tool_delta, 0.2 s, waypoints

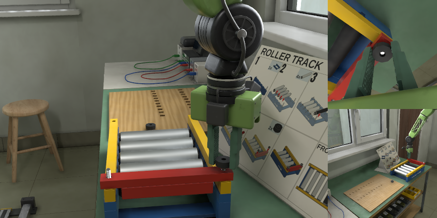R 102 320 613, 1 100 0, 86 -1 -51, 28. Base. Camera 434, -1 32 95, 100 2 0

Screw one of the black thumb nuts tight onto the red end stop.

R500500501500500542472 B500500500
